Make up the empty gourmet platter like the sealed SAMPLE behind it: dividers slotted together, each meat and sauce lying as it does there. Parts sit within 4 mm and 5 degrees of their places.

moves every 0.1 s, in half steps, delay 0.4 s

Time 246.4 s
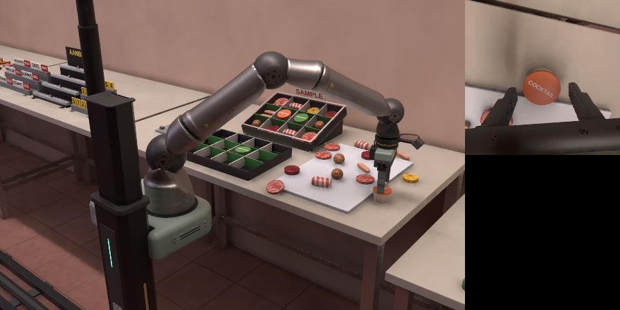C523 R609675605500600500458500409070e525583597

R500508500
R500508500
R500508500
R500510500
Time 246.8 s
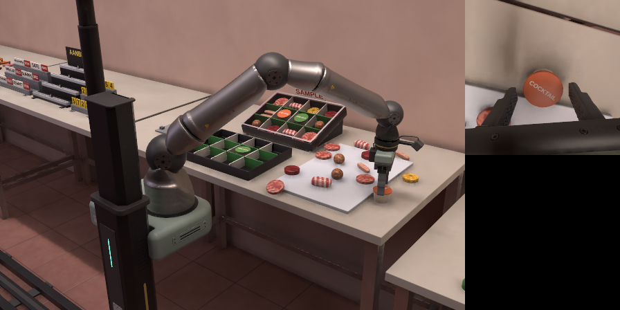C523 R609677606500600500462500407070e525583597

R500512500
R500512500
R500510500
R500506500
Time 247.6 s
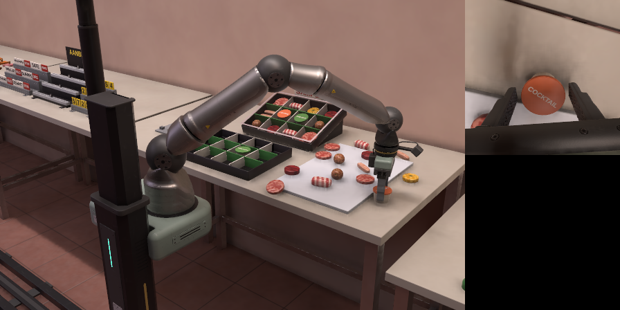C523 R609682606500600500462500407070e527585597

R500500500500500500497
hold
R500500500500500500497
hold
R500500500500500500497
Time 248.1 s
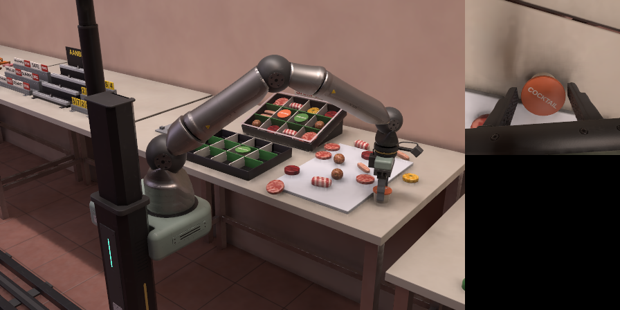C523 R609682606500600500462500407067e527585597

hold
R500500500500500500497
hold
R500500500500500500497
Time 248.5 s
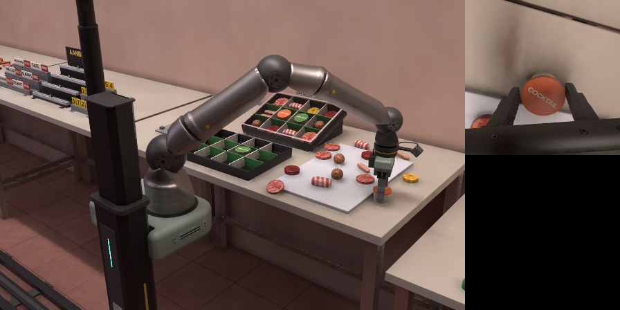C523 R609682606500600500462500407061e527585597

hold
hold
R500488500
R497470500
R486448510500492500500
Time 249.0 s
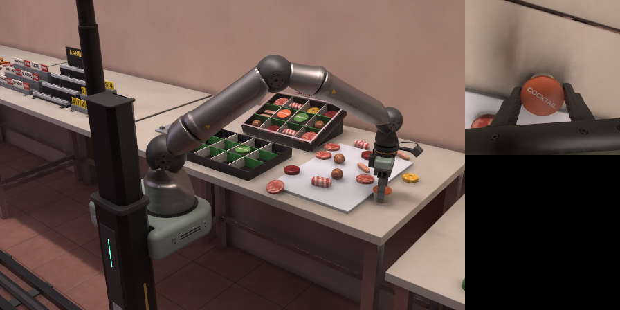C523 R609682606500600500462500407055e527585597

R470434525500484500500
R446444545500476500500
R427464561500470500500
R418482567499466502500
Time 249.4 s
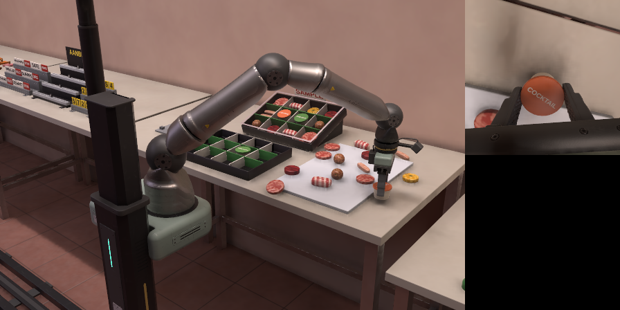C523 R608678606500600500463500407054e526584597

R417492566499464502500
R418498564500462500500
R420498564500462500500e455468508
R423500563500460500500
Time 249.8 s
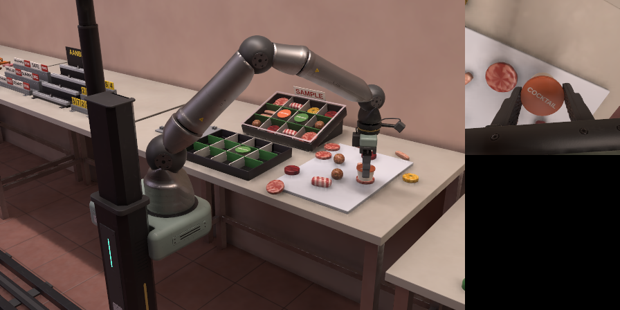C523 R595667617500600500482500402054e516573600

R424500562500458500500
R423500563500458503500
R426498560500458503500
R426500560500458500500
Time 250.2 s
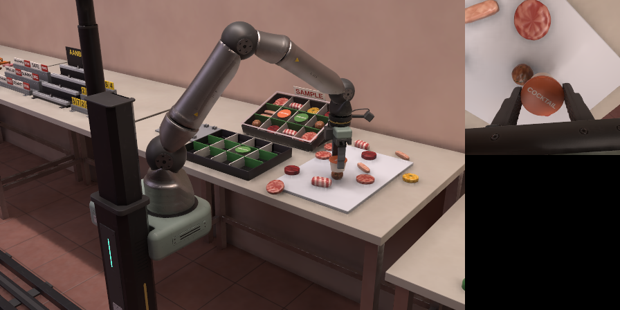C523 R577667631501600500511500401054e505564603

R426500560500458500500
R426500560500456500500
R427498558500456500500
R426498560500458500500
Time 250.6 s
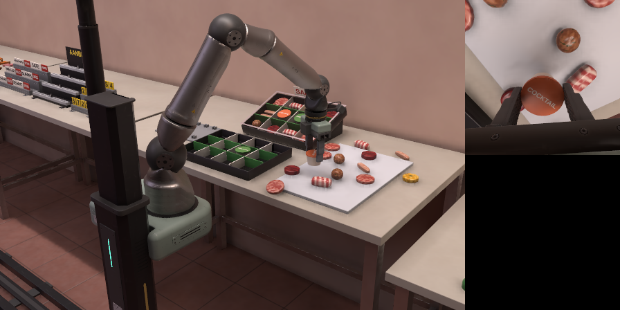C523 R561667644500600500542500409054e496559606

R427500561500458503500
R426500560500458503500e489496509
R424500562500458500500
R423500560500458500500
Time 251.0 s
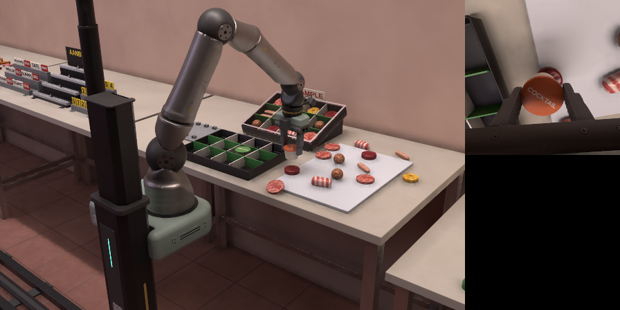C523 R544667658501600500570499428054e489555609

R422500565500460500500
R420498564500462500500
R419498565502462501500
R417500569502464501500
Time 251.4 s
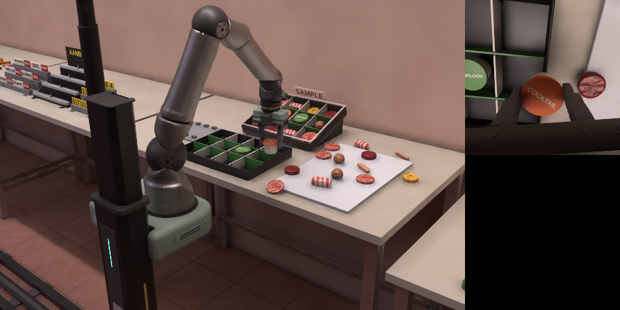C523 R528667671500600500589499454054e485554612

R417502569500468500500
R419504565500472500500
R427508558499478502500
R447512543500486500500e514514532
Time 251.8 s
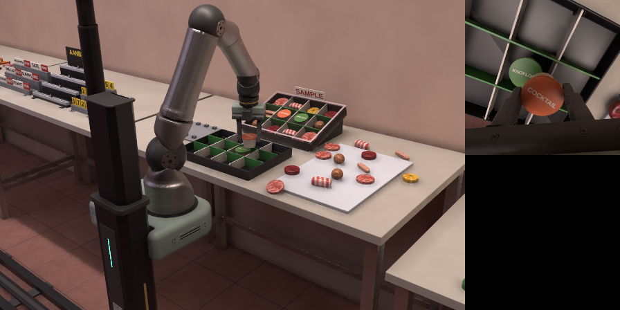C523 R510667686500600500598500482054e483554617

R467514526502494501500
R486510512
hold
R500500500
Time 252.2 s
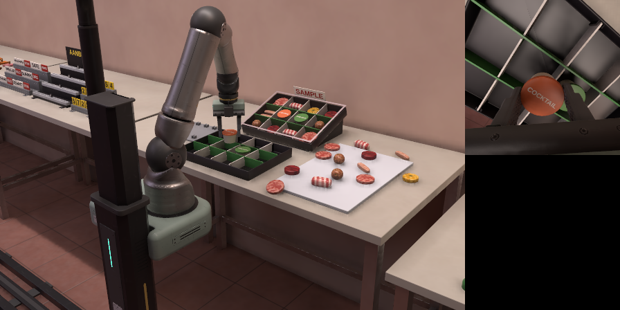C523 R493668699500600499600500502054e483556625

hold
hold
R500512500
R501528498
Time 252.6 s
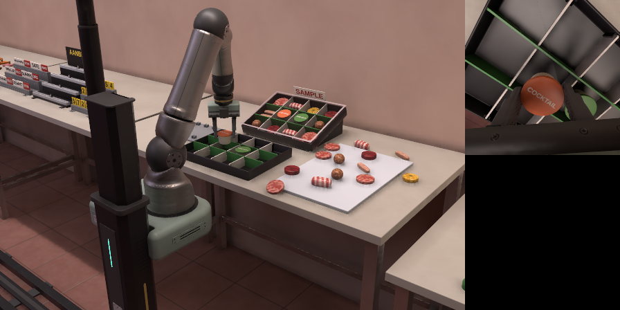C523 R490670702500600500600500503054e485558629

R501542498
R500546500
R499536502
R500522500
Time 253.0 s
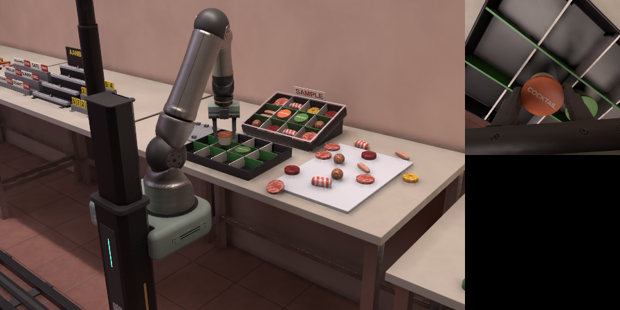C523 R490672702500600500600500503054e485558629

R500510500
hold
hold
R501500498498500499505
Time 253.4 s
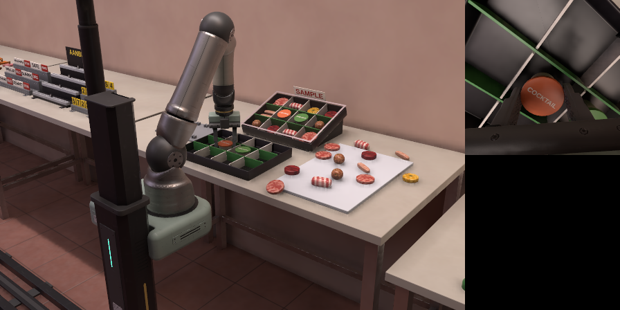C523 R490680702500600500600500503054e489561633

hold
R500500500500500500500
hold
R500498500
R500488500
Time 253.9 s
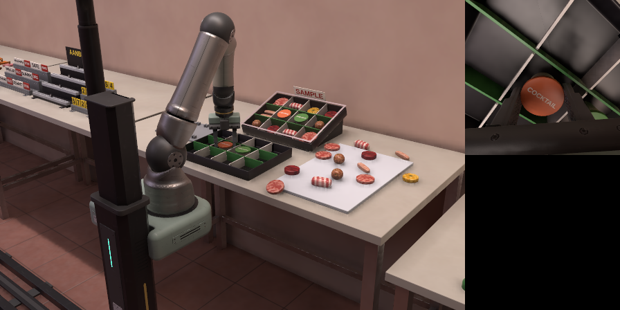C523 R490681702500600500600500503058e489562634

R501474498
R504460491500502500500
R509452480501506498500
R524462456504516498500
R537476431506524499500
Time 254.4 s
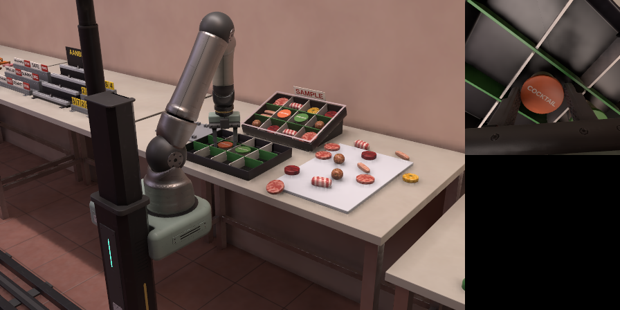C523 R490679701500600500600500503059e489561634

R545488416507530497500
R545494412508534496500
R544498414508536496500
R545500416508538499500
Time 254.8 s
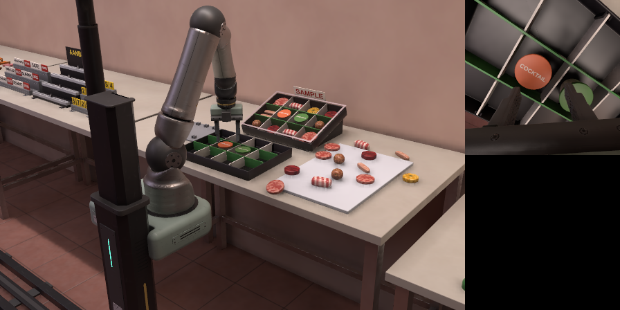C523 R494670694501600502600499494059e483556625

R545500419508540499500
R545500419510540497500
R542500420511540498500
R543500418510540500500
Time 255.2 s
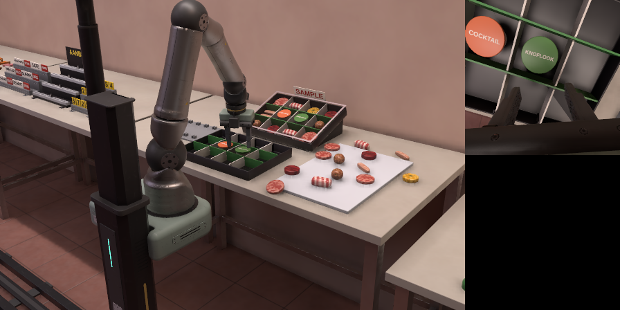C523 R504669675505600507595498469059e472550613

R545498419510538500500
R545498416512538501500
R545502412512536501500
R548504411509532501500
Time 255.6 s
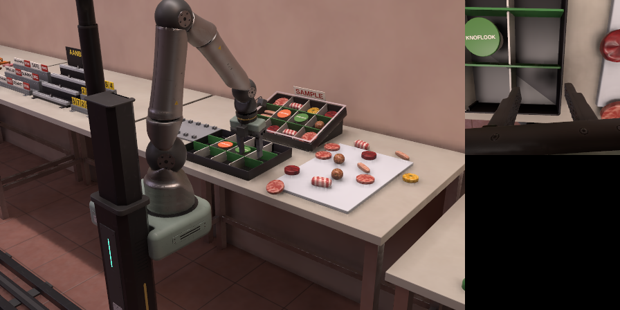C523 R514669657509599513581501441059e462548607

R545512416509528501500
R538518426507522500500
R526524450503512500500
R512526476500504500500
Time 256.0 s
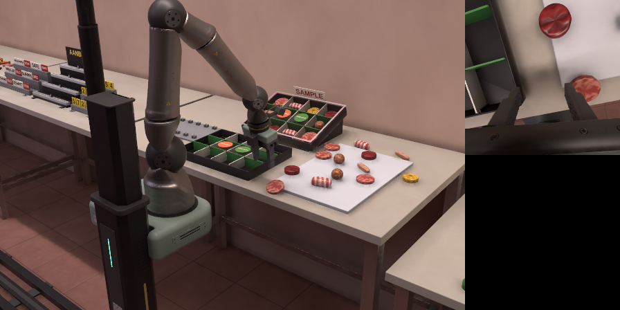C523 R524669638513597519561507421059e458547604

R504516491
R501506498
hold
hold
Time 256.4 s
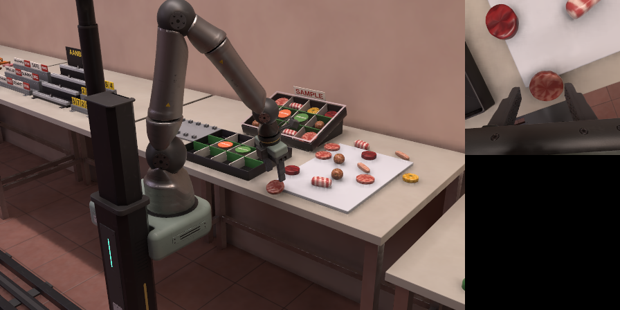C523 R531674625515597521550511414059e464548601

R500498500500500500513
hold
R500500500
hold
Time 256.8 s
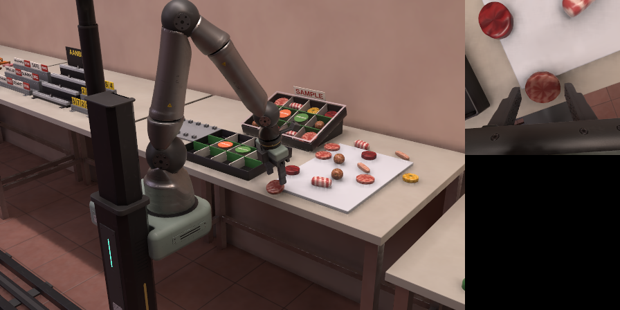C523 R531675624515597521550511414059e467548601

hold
R502504501498496499500
R502508504498490499500
R500510503498492499500
R500510500
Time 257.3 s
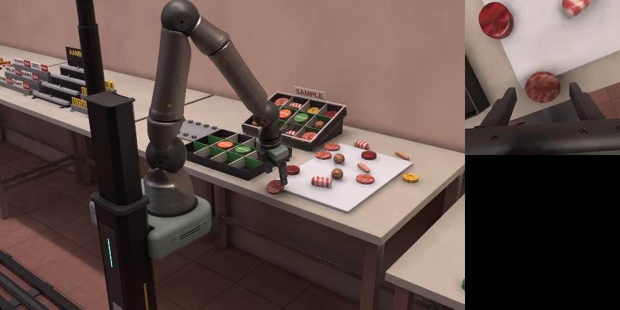C523 R531675624515597521550511414072e467548601

R499508502
R499508502
R500508500
R500508500
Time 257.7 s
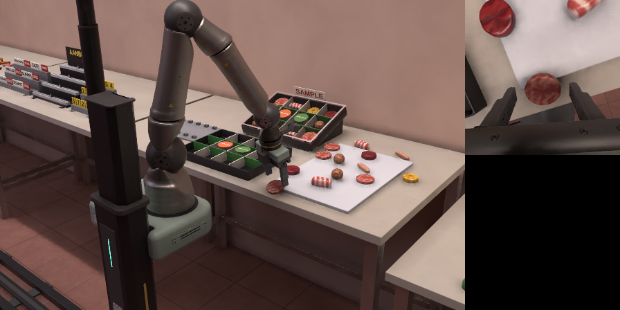C523 R531677625515597521554510417072e468548600

R500508500
R499508502
R499510502
R500510500
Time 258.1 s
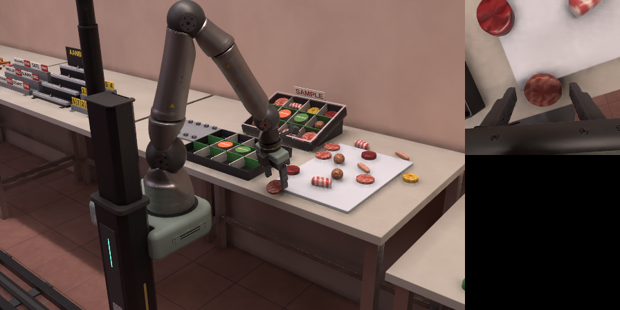C523 R531679625515597521554510416072e470549600

R500510500
R499510502
R499510502
R500510500
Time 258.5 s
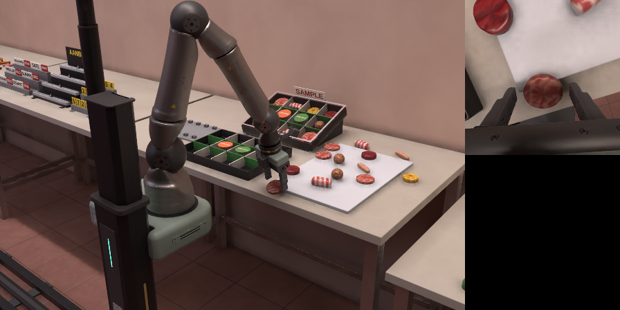C523 R531681625515597521554510416072e472549600

hold
hold
hold
R500500500500500500497
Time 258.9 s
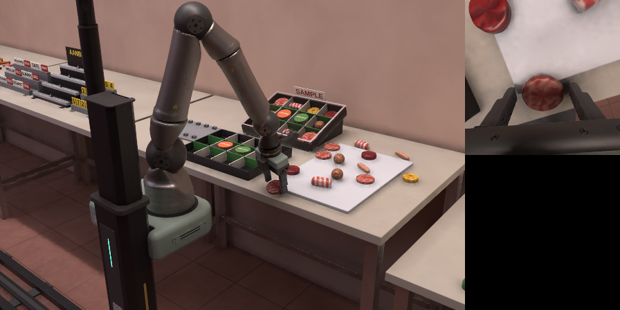C523 R531683625515597521554510416072e475550600

R500500500500500500496
hold
R500500500500500500497
hold
R500500500500500500497
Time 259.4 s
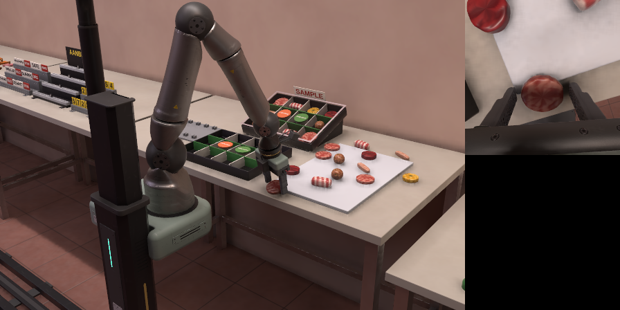C523 R531683625515597521554510416069e476550600

hold
R500500500500500500497
hold
R500500500500500500497
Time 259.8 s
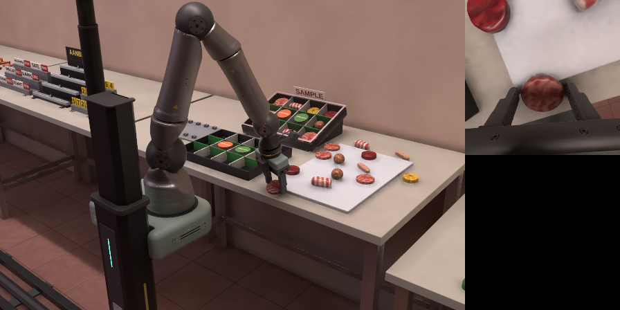C523 R531683625515597521554510416065e476550600

hold
hold
R500500500500500500497
hold
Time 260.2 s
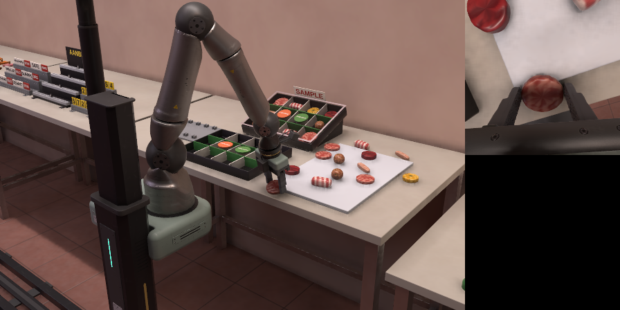C523 R531683625515597521554510416059e476550600

R500500500500500500496
R500500500500500500509
R500500500500500500497
hold
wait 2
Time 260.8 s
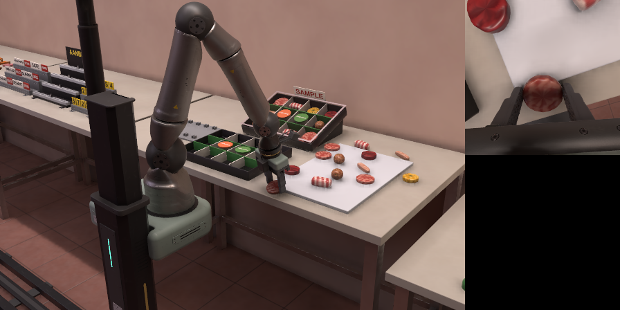C523 R531683625515597521554510416054e476550600

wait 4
R500496500
R500484500
R497468505499502502500
R490450515498508506500
R478448531495516511500
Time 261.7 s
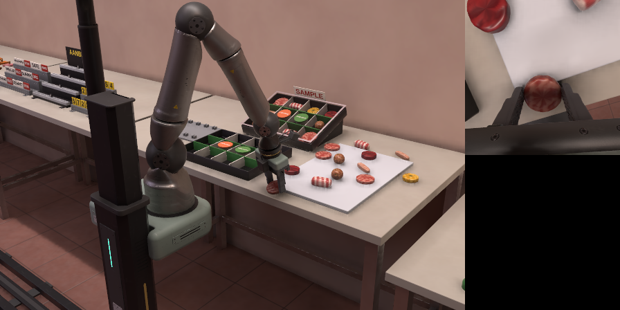C523 R531683625515597521554510416052e476550600

R464460551491526516500
R455476564491530520500
R453486567488534521500
R451494569488534521500
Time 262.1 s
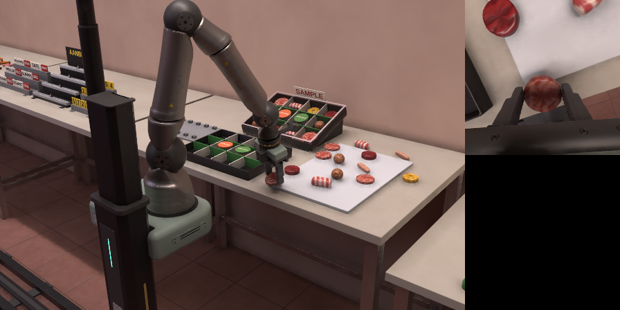C523 R530675628513597519550510414052e468548601

R450500570486534520500
R451504569487532518500
R456508565490526515500e540510516
R465510553493518510500e537510514
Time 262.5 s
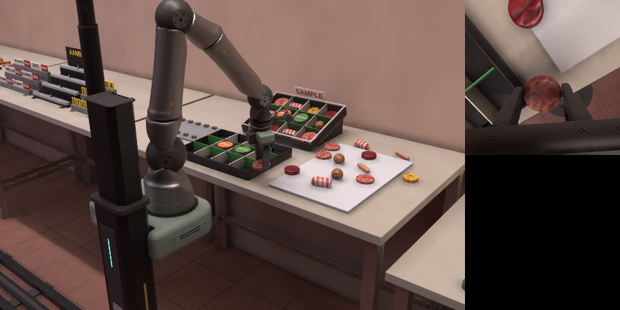C523 R520670641502600509528508404052e462548605

R477512535497510505500
R486512520
R494506508
R499502502
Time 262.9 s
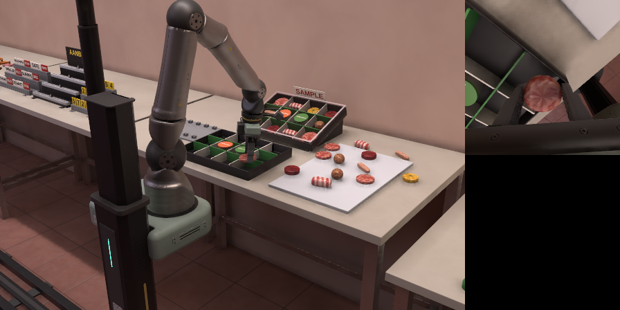C523 R510671656491600500506501400052e469549609

hold
hold
hold
R501514498
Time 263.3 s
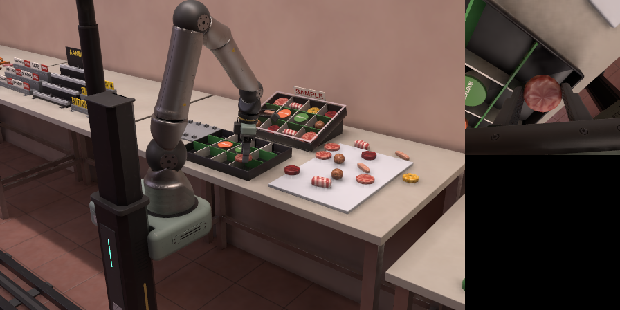C523 R507673660489599500503500400052e473550611

R503530500
R503542500
R500544500
R500534500
R500522500
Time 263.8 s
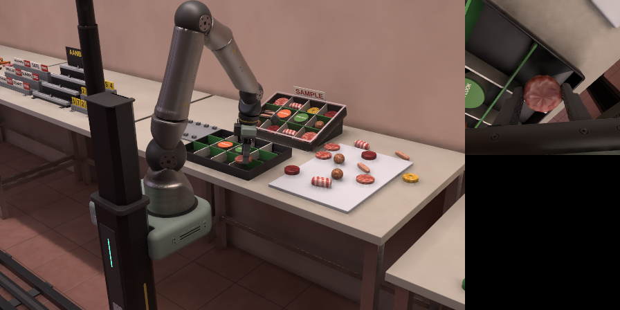C523 R507675660489599500503500400052e474550611

R500510500
hold
R500500500
hold
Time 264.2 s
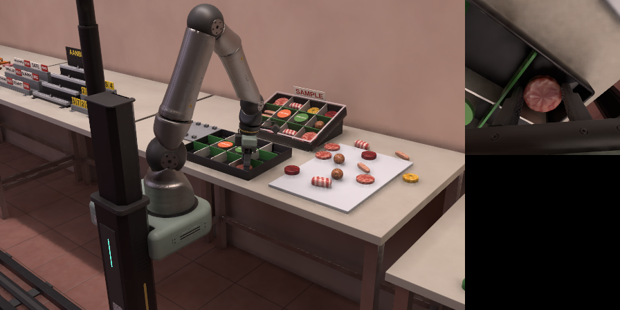C523 R508683660489599500503500400052e482553614

R500500500500500500508
hold
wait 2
R500498500
R500486500
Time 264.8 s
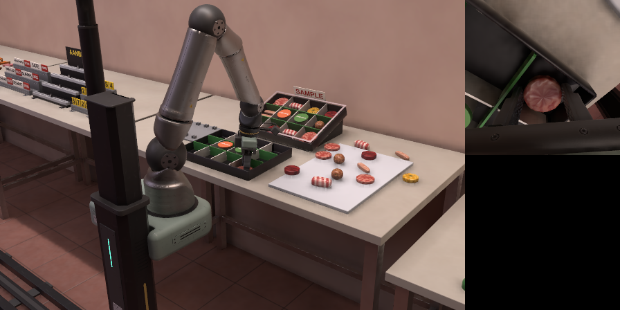C523 R508684660489599500503500400053e483554615

R502472501
R502452501
R508440503
R532448510500496497500
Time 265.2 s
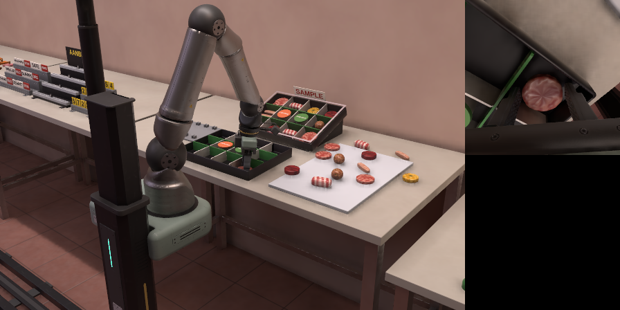C523 R507684660489599500504500400060e483554615

R564466521500492497500
R590482529501488498500
R605492535502486497500
R613498538502484494500e581534513
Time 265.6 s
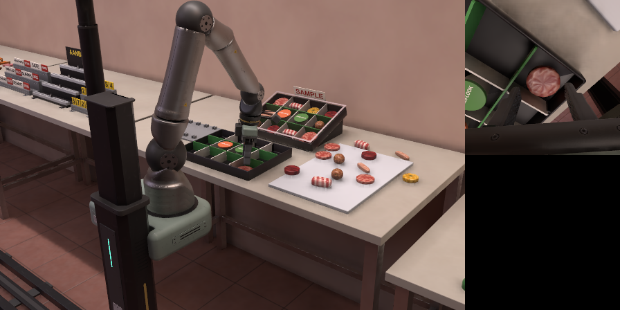C523 R509673660490599500504500400060e475551611

R613500538500482493500
R611500537502482494500
R610500539502480494500
R613502538500482493500
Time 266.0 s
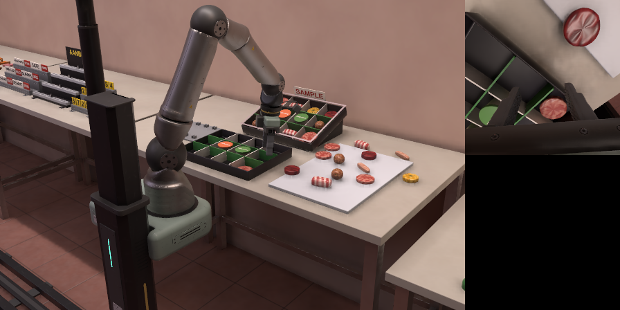C523 R529669667492600500513501401060e484554613

R611504537500484493500
R601508535502488494500
R587514530501490496500
R557520521
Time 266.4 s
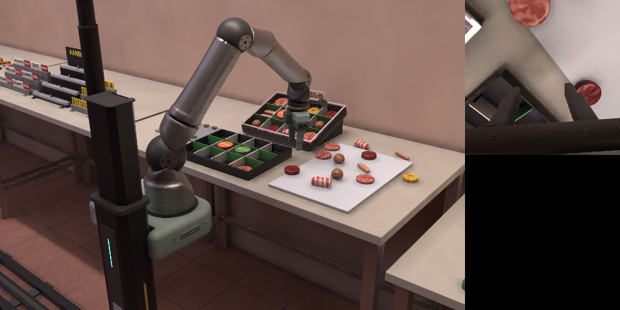C523 R554669675496600500527501404060e501563617

R529520511
R509512504
hold
hold
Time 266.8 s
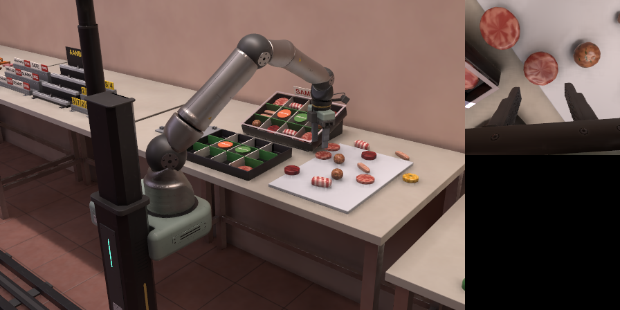C523 R575672682499600499536500407060e515576624

hold
R500500500500500500512
hold
hold
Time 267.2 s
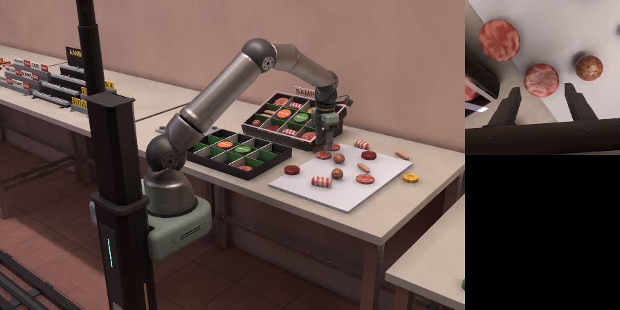C523 R577674683500600500536500407060e517579625

hold
hold
R500504500
R499508502
